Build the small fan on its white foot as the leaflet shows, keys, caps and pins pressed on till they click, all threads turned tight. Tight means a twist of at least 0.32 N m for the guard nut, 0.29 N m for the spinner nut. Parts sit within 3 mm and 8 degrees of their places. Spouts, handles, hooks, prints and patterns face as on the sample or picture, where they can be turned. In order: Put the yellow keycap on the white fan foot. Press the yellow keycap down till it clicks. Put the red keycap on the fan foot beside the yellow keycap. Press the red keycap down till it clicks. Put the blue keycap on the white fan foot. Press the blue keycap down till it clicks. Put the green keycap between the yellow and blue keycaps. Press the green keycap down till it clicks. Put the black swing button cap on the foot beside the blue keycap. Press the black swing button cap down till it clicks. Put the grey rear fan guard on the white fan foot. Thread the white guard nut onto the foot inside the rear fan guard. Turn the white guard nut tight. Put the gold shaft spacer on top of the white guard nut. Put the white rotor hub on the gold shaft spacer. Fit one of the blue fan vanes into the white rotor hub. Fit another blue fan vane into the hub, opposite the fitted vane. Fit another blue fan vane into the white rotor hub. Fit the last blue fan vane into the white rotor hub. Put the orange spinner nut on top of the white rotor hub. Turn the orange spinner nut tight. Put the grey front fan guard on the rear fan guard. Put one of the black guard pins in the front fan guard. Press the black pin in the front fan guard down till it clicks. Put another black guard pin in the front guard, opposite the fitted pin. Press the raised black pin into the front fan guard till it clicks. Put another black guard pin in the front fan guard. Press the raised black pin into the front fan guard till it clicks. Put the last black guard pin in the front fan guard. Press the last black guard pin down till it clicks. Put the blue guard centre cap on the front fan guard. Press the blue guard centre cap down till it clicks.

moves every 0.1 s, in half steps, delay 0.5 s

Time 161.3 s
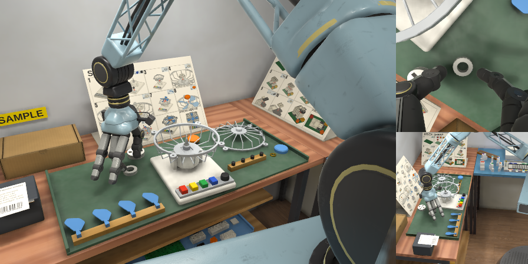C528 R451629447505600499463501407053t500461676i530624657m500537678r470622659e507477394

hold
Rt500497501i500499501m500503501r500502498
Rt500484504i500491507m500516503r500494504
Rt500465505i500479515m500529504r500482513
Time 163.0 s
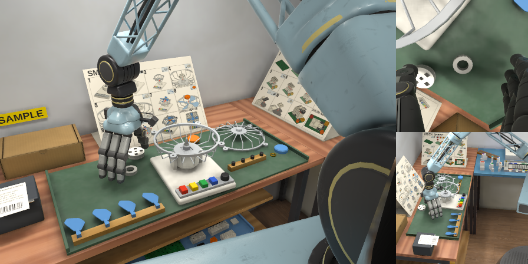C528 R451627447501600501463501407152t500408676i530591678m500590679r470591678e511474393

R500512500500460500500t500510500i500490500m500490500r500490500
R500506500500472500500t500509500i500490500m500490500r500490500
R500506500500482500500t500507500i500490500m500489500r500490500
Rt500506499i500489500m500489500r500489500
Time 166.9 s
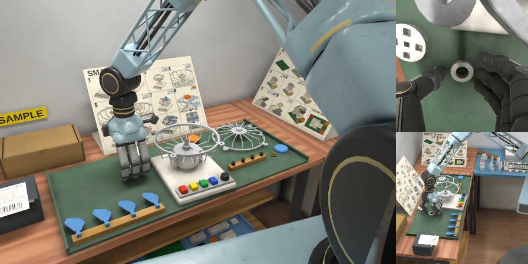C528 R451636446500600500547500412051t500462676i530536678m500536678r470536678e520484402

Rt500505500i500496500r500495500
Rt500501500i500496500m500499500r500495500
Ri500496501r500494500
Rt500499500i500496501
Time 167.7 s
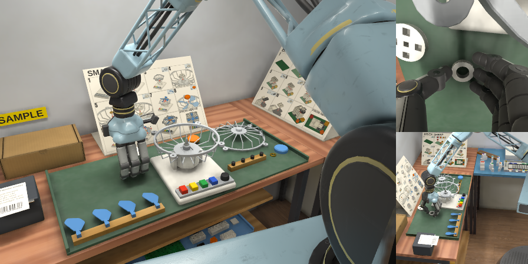C528 R451636446500600500547500412036t500471676i530525678m500530678r470527679e520484402

Ri500495500m500499500r500495500
Ri500494500r500494500
Ri500494500r500495500
Ri500494500r500495500
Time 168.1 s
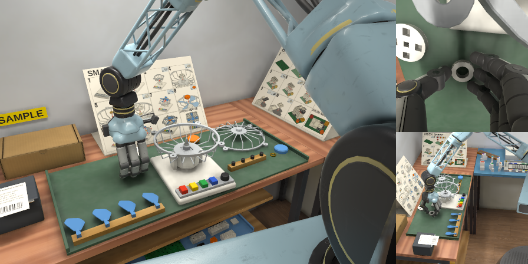C528 R451636446500600500547500412038t500470676i530521678m500531678r470520678e520484402

Ri500495500r500494500
Rt500504499i500499499m500498499r500499499
Rt500508498i500499498m500496499r500498498
Rt500511497i500497498m500494499r500497498
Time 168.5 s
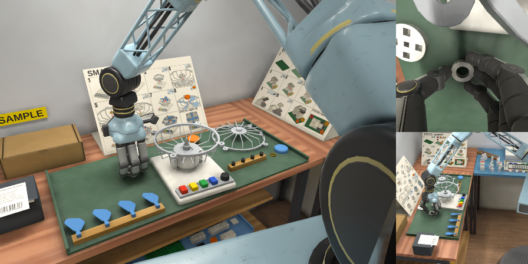C528 R451636446500600500547500412038t500470676i530514678m500531678r470514678e520484402

Rm500494499
Rm500492498r500497499
Rm500491498
Rt500508498i500499500
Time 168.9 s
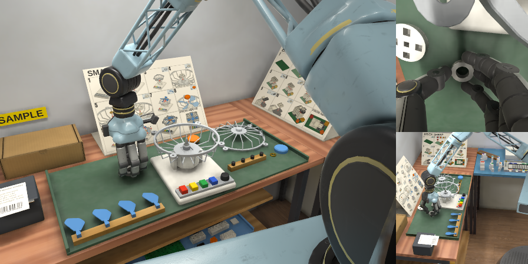C528 R451636446500600500547500412038t500470676i530508678m500531678r470509678e520484402

hold
hold
R500488500
R500472500
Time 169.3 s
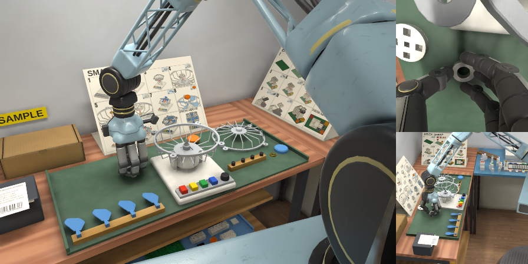C528 R451636446500600500547500412035t500473676i530505676m500531678r470507677e520484402

R500450500
R502434499
R508414500500498500500
R519402500500496500500
R537398503500494500500
R555404504
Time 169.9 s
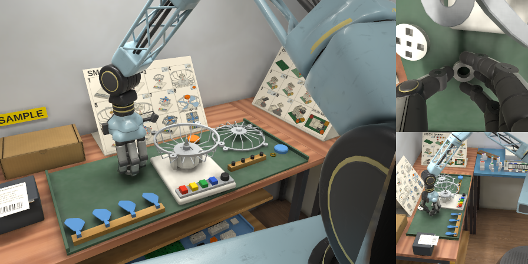C528 R451633447500600500547500412034t500474676i530505676m500531678r470506676e520482401

R575420508498496499500
R591438509498494499500
R603458511498494499500
R608472510498496499500
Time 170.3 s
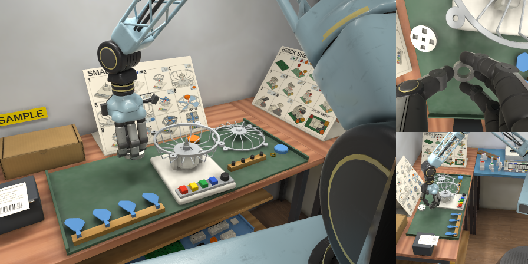C528 R453617446500600501548501412034t500474676i530505676m500532678r470506676e526472396

R606488509498496499500
R595498510500496500500
R573516508500496500500
R549526504e533512508
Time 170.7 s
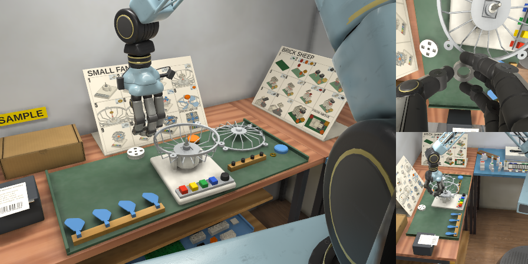C528 R467600448500600501551501414034t500474676i530504676m500532678r470506676e539460389

R523530501e524520516
R508522502e516520515
R500510500501500498500e505512510
Re501504504
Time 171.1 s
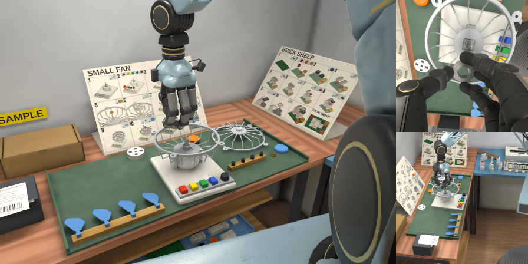C528 R488596450499600501554501416034t500474676i530505676m500532678r470506676e553455385

R500500500
hold
hold
R496504501
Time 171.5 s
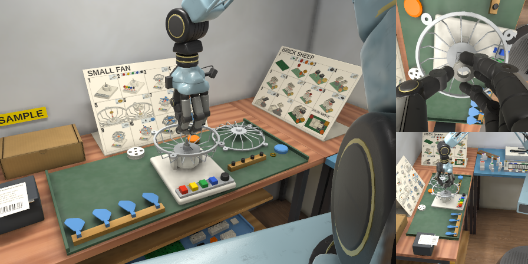C528 R495601450499600500555501417034t500474676i530505676m500532678r470506676e559458387

R493512502
R494522505
R499532502
R500540500
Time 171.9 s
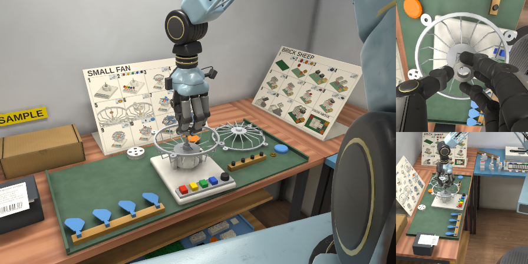C528 R495602450500600501555501417034t500474676i530504676m500532678r470506676e559459388

R500544500
R498540499
R500530500
R501518498
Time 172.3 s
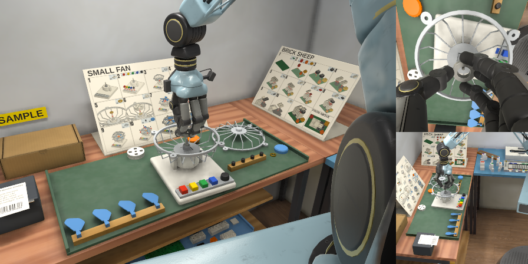C528 R494604451500600501555500417034t500474676i530504676m500532678r470506676e558460389

R500512500
hold
hold
R500502500500522500500t500508498i500499500m500489498r500498500
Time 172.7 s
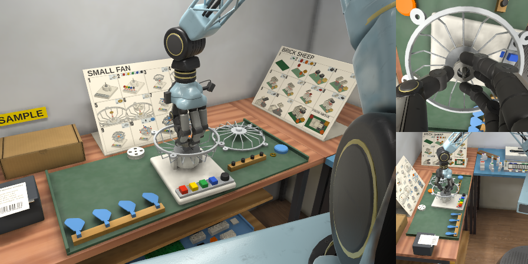C528 R494613451500600500555500417034t500474676i530504676m500532678r470506676e557465393

R502502499499550502500t500509497i500498499
R502502499499576502500m500488497r500498499
R502502499500594500500t500510497r500498499
R502500499500604500500
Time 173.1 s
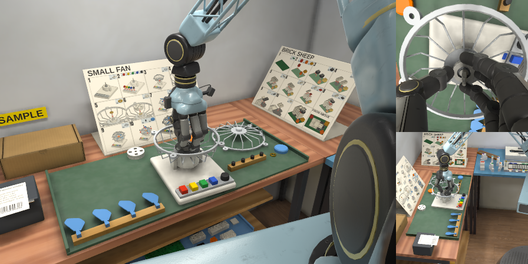C528 R494615451500600501555500417034t500474676i530505676m500532678r470506676e556466394

R502500499500608500500
R502500499499608502500
R501500498500608500500
R501500496500608500500
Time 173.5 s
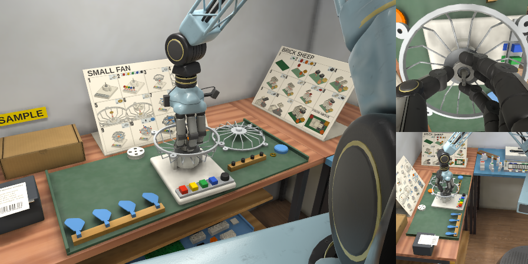C528 R494615451500600500528500404034t500474676i530503676m500531678r470505676e553464393

R501500496500608500500
R499500496500606500500
R499500498500606500500
R499500498500608500500
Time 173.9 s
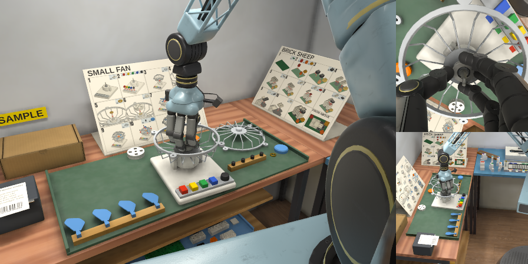C528 R495615451500600500454500411034t500474676i530503676m500531678r470503675e543460389

R497500497501608502500
R497500497501606502500e444494479
R497500497499606502500
R494500498500608500500
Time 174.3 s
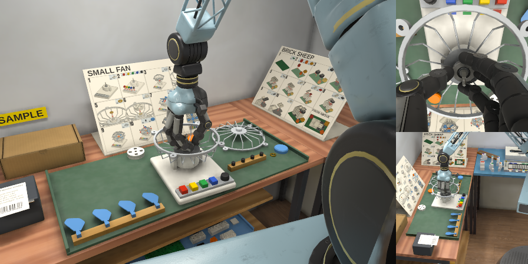C528 R495616450500600500405500468034t500474676i530503676m500531678r470503675e532457386

R496500499500608500500
R494500498500606500500
R494500500499606502500
R496500501499608502500
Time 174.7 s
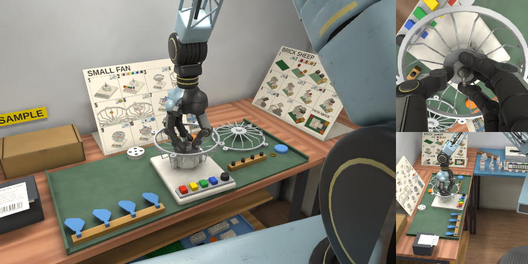C528 R495616450500600500410500543034t500474676i530503676m500531678r470503675e522455382

R496500501500608500500
R496500501500606500500
R495500503500606500500
R497500503500606500500
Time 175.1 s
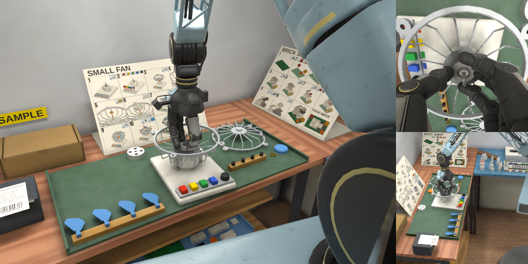C528 R495616449500600500466500594034t500474676i530503676m500531678r470503675e510456378

R497500503500606500500
R497500503502606501500
R498500501500604500500
R499500502499602502500e445524481
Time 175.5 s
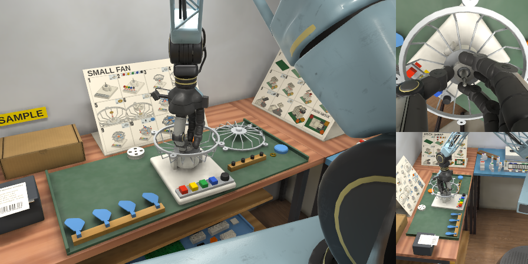C528 R494616449500600500541500591034t500474676i530503676m500532678r470503675e500457374

R499500502499602502500t500508497i500499500m500486497
R501500502500600500500
R502500501500598500500
R502500501500590500500
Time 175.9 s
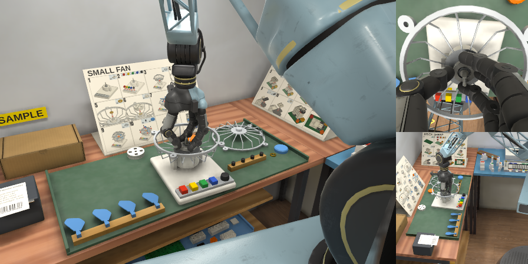C528 R494616450500600500593500537034t500475676i530503676m500532678r470503675e489461371

R500500500500574500500
R500500500500550500500t500509497
R499500498500524500500
hold
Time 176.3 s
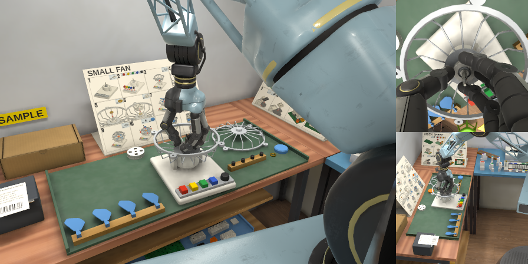C528 R494616451500600500594500465034t500475676i530502675m500532678r470503675e478466367

hold
R500500500500500500500
hold
hold
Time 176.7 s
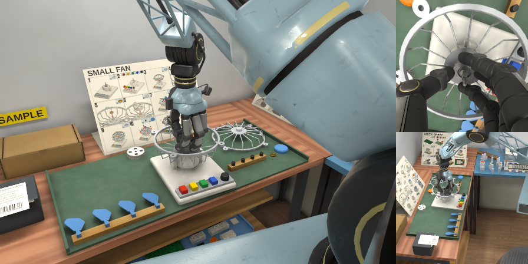C528 R494616451500600501563500422034t500475676i530502675m500532678r470503675e472470365

hold
R500500500500500500500
hold
hold
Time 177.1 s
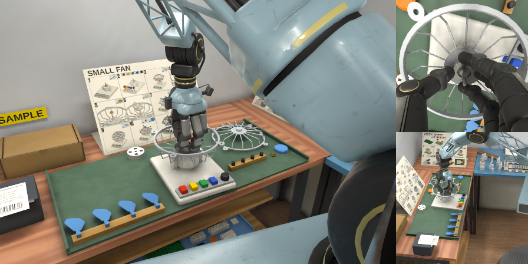C528 R494616451500600501560501420034t500475676i530502675m500532678r470503675e471471365

hold
Rt500508498
R498500499500498500500t500504499m500494499
R499500498499496502500t500499500m500500501
R499500498499496502500i500501500m500501500r500501500
hold
R498500499500498500500t500499499i500502500m500501499r500502500
Rt500499500i500503500m500502500r500503500
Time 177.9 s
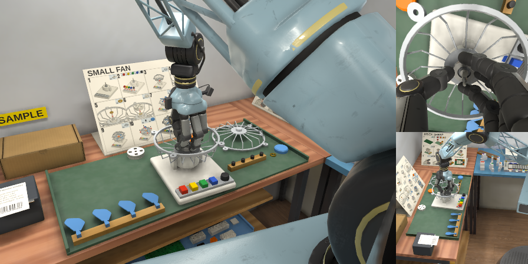C528 R494616451501600501560500420034t500475676i530502675m500532678r470503675e471471365

R500500500500498500500t500494500i500508501m500505500r500507501
R501500498500498500500t500491500i500516501m500508499r500515501
R501498498500498500500t500490500i500527502m500508499r500521502
R502496501500494500500t500494500i500525501m500505500r500521502
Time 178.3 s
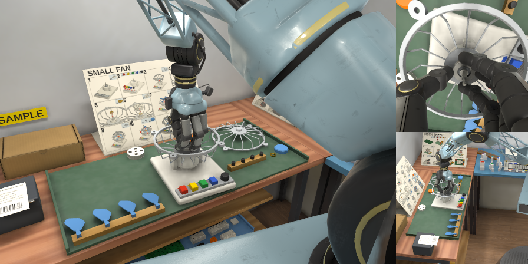C528 R494616451500600501562500421037t500473676i530503675m500534679r470504675e472470365

R501496502500474500500t500498500i500519501m500501500
R501496502500450500500t500501500i500507501m500499500
R502498501500426500500t500502500i500501501m500497500r500503500
R501500498500412500500m500497500r500502500
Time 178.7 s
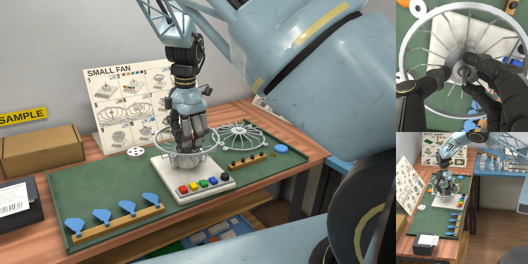C528 R494616451500600500563500422049t500467676i530513676m500539678r470514676e472470365

R500500500500404500500m500497500
R500498500500400500500i500499500m500497500
R502498501500396500500m500497500
R500498500500396500500m500496500
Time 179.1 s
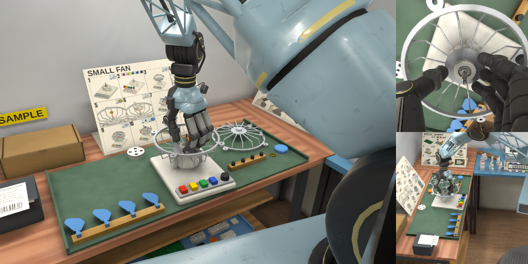C528 R494615451500600500580500440055t500464676i530534678m500542678r470531678e474468366

R500500500500394500500e543484515
R499500502500394500500m500496500
R502500501502394501500
R502500501502394501500m500497500
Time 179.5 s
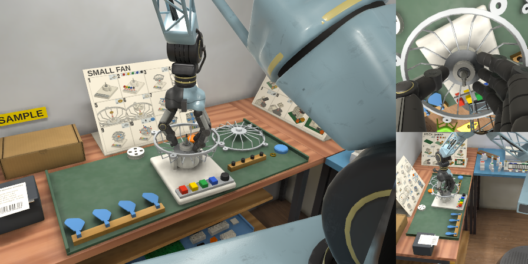C528 R494615451500600500600500506050t500465676i530533678m500539678r470532678e484463369

R500498500500394500500
R498498499501392498500
R500500500501390498500
R502500499500388500500
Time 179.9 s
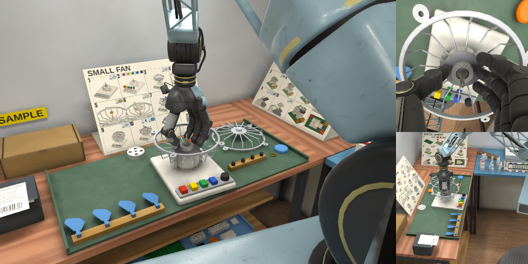C528 R494615451500600500568500573046t500465676i530533678m500535678r470532678e493460373

R502500501500388500500
R500500500500388500500
R498500499500388500500
R500500500500390500500
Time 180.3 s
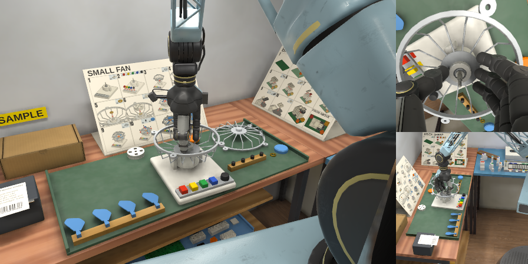C528 R494615451500600500497500600044t500465676i530533678m500532678r470532678e504457376

R502500501501390498500t500501500
R502500501501388498500
R500500500498388499500
R502500501498388499500
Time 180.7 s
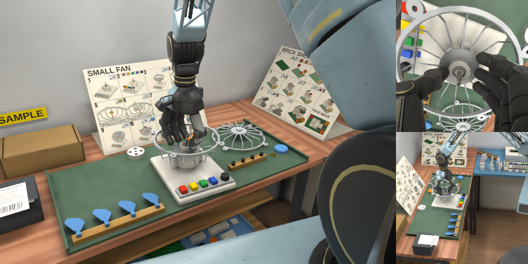C528 R493615451500600500425500566044t500465676i530533678m500532678r470532678e515456380

R502500499500390500500
R501502498500392500500
R501502498500394500500e545512516
R502500501500394500500
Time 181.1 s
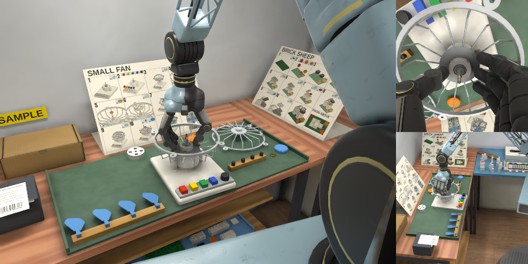C528 R493615451501600500400501492044t500465676i530533678m500532678r470532678e526456384

R500500500500394500500
R502500501500396500500
R502502501500398500500
R501500498500412500500
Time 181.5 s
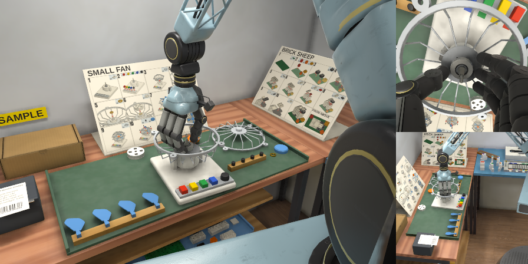C528 R494615451500600500435500424044t500465676i530533678m500532678r470532678e538459388

R501500498500428500500
R500500500500456500500
hold
R500500500500498500500
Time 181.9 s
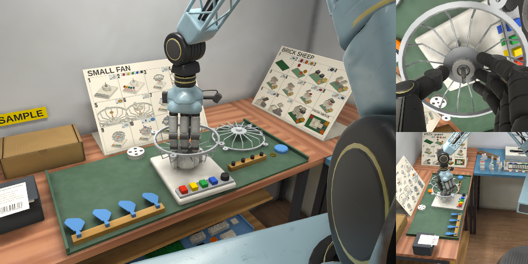C528 R494615451500600500506500400044t500465676i530533678m500533678r470532678e548462391

hold
Rt500501500i500499500r500499500
R502502499t500505500i500496500r500496500
R503504497500502500500i500495500r500495500
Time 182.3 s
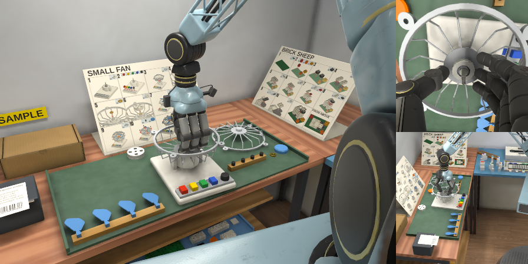C528 R494615451500600500548500412044t500465676i530533678m500533678r470532678e555465393

R503504497t500505500r500495500
R501502498500504500500t500505500i500495500r500495500
R501502498500522500500t500501500i500499500r500499500
R501502498500544500500t500503499m500498500
R501500498500570500500t500507498i500499499m500496499r500499499
R502500499500590500500t500511497i500496499m500494499r500496499
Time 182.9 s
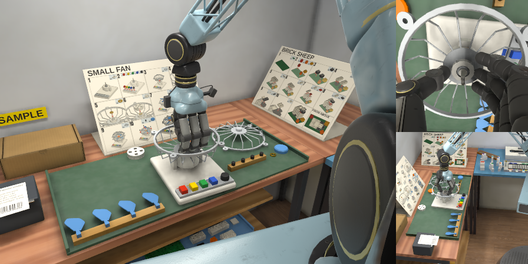C528 R494615450500600500547500412041t500468676i530530678m500533678r470530678e555465393

R502500499500602500500t500512497i500496499r500496499
R501500498500606500500t500512496i500496499m500495499r500495499
R501498498500608500500i500496499m500494499
R499498496498608501500t500511497
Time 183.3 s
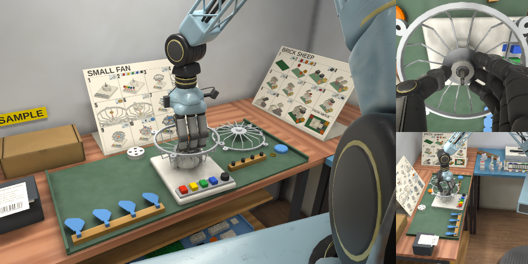C528 R494616450500600500533500406040t500469676i530527678m500532678r470526678e553464393

R499498496499608502500
R497498495500608500500t500511497m500493499r500499500
R495498496500610500500m500492498
R495500496500610500500t500511497i500499500r500499500
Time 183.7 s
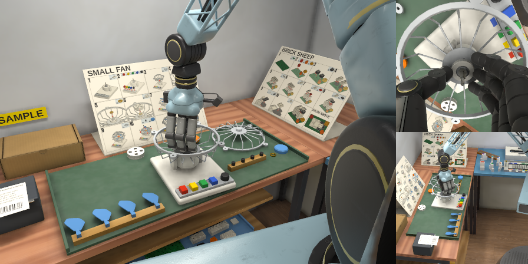C528 R494616451500600501467501406034t500472676i530523677m500530678r470523677e544460390

R496498499499608502500r500499500
R496498499499608502500
R496498501499608502500
R494498500500608500500
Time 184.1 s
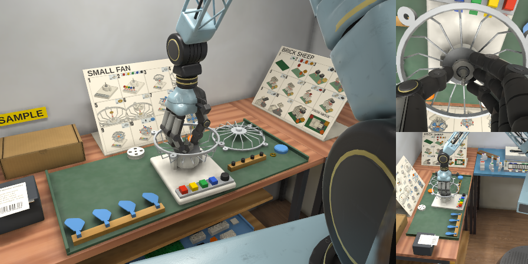C528 R495616451500600500410500455034t500473675i530520676m500530678r470521676e534457386

R493498502500608500500e437502479
R495498503500608500500
R494498505499608502500
R494498505502610501500
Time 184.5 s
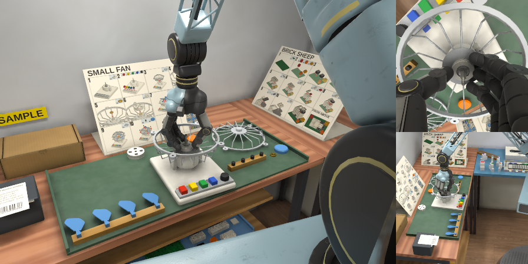C528 R495616450500600500405500531034t500473676i530520676m500530678r470520676e523456383

R496498505502610501500
R497498503502608501500t500512496i500499500m500492498r500499500
R499498504502608501500m500491498
R499498504500608500500
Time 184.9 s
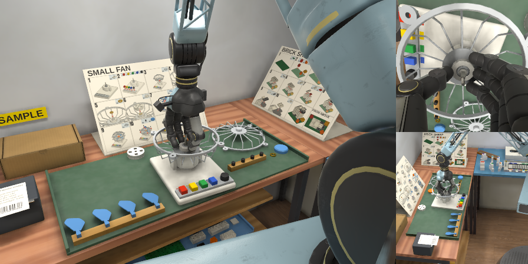C528 R495616450500600499453501588034t500473676i530520676m500530678r470519676e512456379

R499498504500608500500t500511496m500492498
R501498504500608500500t500510497
R501498502502608501500i500501500r500501500
R503498503502606501500e444520479
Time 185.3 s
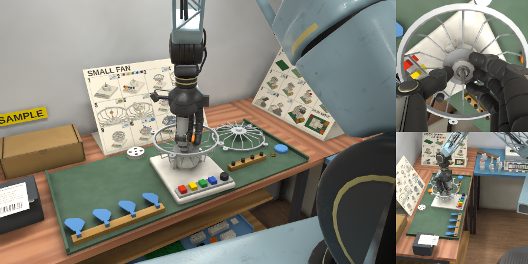C528 R494616450500600499528501596034t500473676i530519676m500530678r470519676e502457376

R504498501500604500500t500509497
R504498501500604500500
R502498501500602500500t500510497
R502498499500600500500
